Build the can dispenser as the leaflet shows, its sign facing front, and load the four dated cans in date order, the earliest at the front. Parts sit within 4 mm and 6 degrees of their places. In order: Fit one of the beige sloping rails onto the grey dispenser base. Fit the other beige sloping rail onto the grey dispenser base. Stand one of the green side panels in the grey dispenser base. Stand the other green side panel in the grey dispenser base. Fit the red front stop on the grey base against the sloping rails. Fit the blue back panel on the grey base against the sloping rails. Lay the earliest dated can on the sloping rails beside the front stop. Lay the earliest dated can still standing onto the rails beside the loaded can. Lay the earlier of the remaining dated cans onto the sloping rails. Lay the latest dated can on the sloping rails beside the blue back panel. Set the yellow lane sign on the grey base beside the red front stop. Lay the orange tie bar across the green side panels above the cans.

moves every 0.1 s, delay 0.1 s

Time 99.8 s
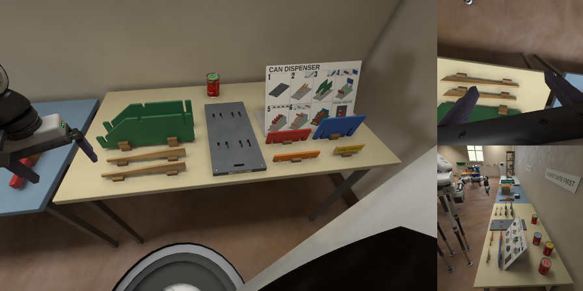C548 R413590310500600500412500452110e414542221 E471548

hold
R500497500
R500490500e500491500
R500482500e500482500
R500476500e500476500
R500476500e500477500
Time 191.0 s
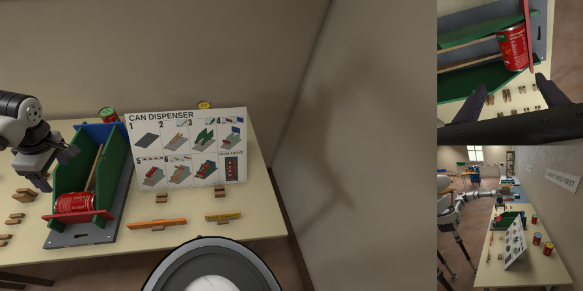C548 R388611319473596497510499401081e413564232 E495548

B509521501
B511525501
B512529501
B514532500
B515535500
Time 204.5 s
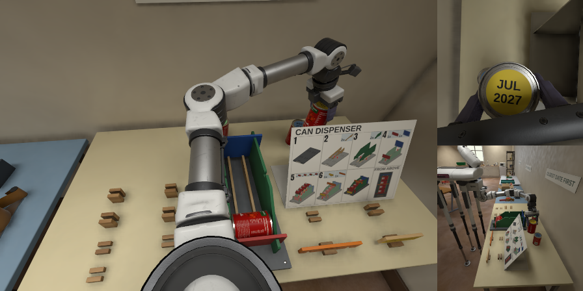C548 R596605383535593512534500406074e495563336 E495548

R455478501500503500500
R444488502500503500500
R441495501500503500500
R440499501
R441499501500502500500
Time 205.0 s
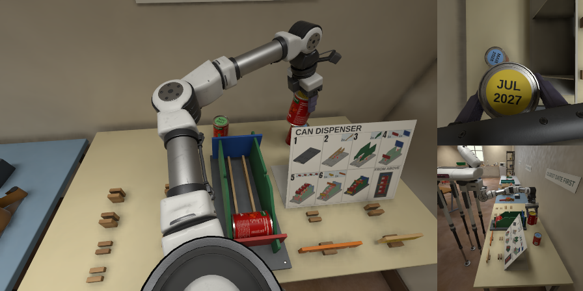C548 R574595384536593511529500404074e477560333 E495548

R441499501500503500500
R441499501500503500500
R441499501500502500500
R441499501500502500500
R441499502500502500500
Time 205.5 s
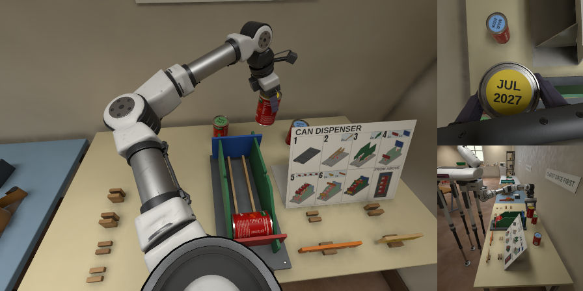C548 R544595384536593510526500403074e455563324 E495548

R441499502500503500500
R442499502500503500500
R442500501
R442504501500502500500
R442508501500503500500
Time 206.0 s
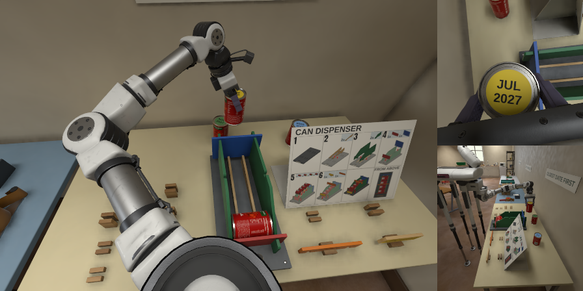C548 R515595385537593508521500402074e440567313 E495548

R444515502500503500500
R447521501500503500500
R452530501500503500500
R457537501500503500500
R465544501500503501500
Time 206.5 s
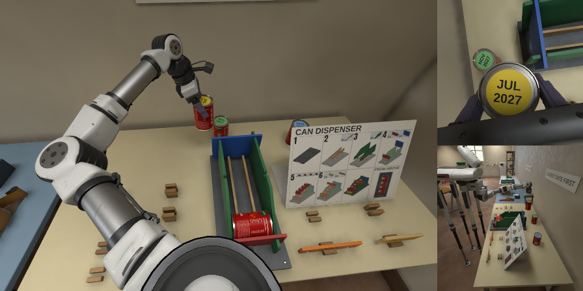C548 R488605386537593506516500401074e430574303 E495548

R472549501500503501500
R481553500500503500500
R487553500500503500500
R493545500
R497533500500501500500
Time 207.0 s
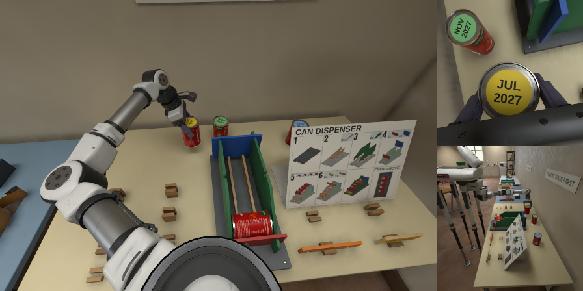C548 R475630386537593504511500401074e427588298 E495548

R499517500
hold
hold
R500498499
hold
R501502500500501500500
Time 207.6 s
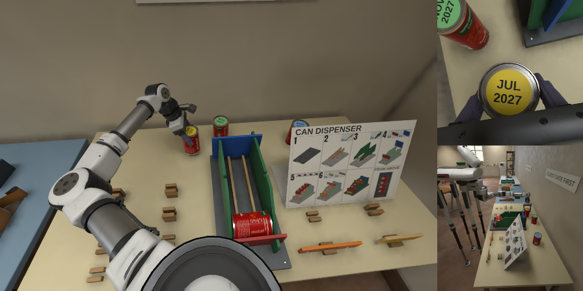C548 R474640386537593504510500400074e427592297 E495548

R502508500500502500500
R502513499500502499500
R501512499
R499508499
hold
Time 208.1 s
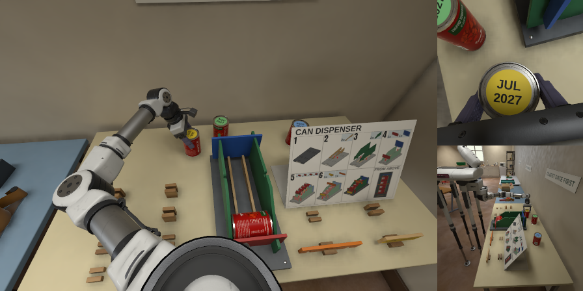C548 R475644385538592503507500400074e428595297 E495548

hold
R500501500500500500513
hold
hold
hold
R500501500
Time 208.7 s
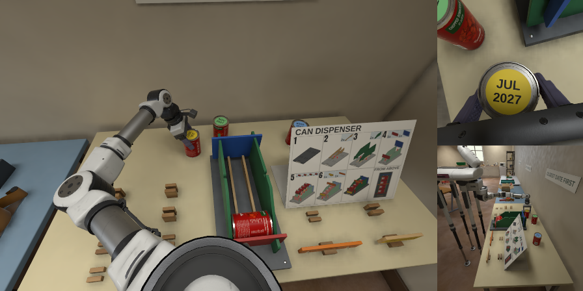C548 R474645386538593503507500400085e428595297 E495548

hold
hold
R501500500501500497500
R501501500501500493500
R500502500501500488500
R500502500501501484500
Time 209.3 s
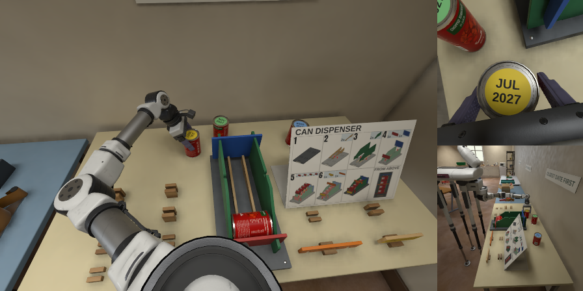C548 R475646386544590504507501400088e428597296 E495548

R500502500501500482500
R501503500501500481500
R501503500501500481500
R501504500502500481500
R500503500502500481500
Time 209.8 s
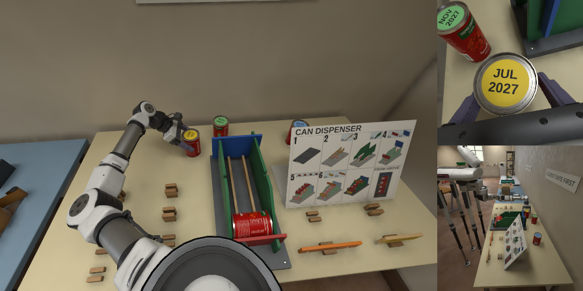C548 R475647386567574505507500400088e429607293 E495548

R500504500502500481500
R500504500501500481500
R500504500501500481500
R499503500501500481500
R499503500502500483500
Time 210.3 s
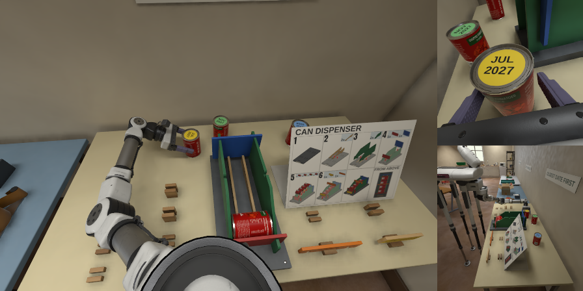C548 R475649385589545507507500400088e434617292 E495548

R500503500501500487500
R500502500501500491500
hold
R500500500500500498500
hold
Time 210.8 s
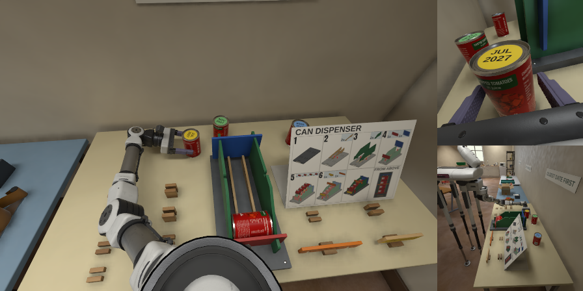C548 R475650386596528507507500400088e438622294 E495548

hold
R500500500500500500460
R500500500500500500460
R500500500500500500460
hold
R500500500500500501460
